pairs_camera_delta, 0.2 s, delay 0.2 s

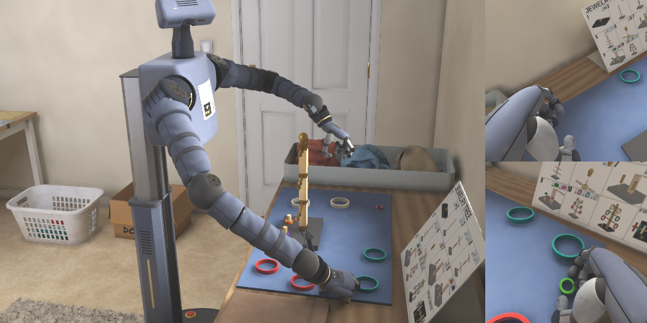R 268 372 1508, 3 66 75, 100 -3 -1, 20, tips 17 22 106, 17 71 107, 6 44 74, -10 40 66, -21 39 59. L 336 -7 1897, -6 100 8, -94 -8 33, 22, tips 16 -21 106, 17 -73 107, 6 -44 74, -10 -40 66, -21 -39 60. Base. Camera 892, -4 -94 -35

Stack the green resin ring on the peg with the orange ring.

R: position x=+0 y=+1 z=+0 rotation rx=-0.1 ry=+0.0 rz=+0.1 grip=-7 thumb thumb_x=+0 thumb_y=+5 thumb_z=+0 index index_x=+0 index_y=-6 index_z=+0 middle middle_x=+0 middle_y=+0 middle_z=+0 ring ring_x=+0 ring_y=-1 ring_z=+0 little little_x=+0 little_y=+0 little_z=+0 | L: position x=+0 y=+0 z=+0 grip=+1 thumb thumb_x=+0 thumb_y=+0 thumb_z=+0 index index_x=+0 index_y=+0 index_z=+0 middle middle_x=+0 middle_y=+0 middle_z=+0 ring ring_x=+0 ring_y=+0 ring_z=+0 little little_x=+0 little_y=+0 little_z=+0 | base forward=+0 left=+0 turn_left=+0.0
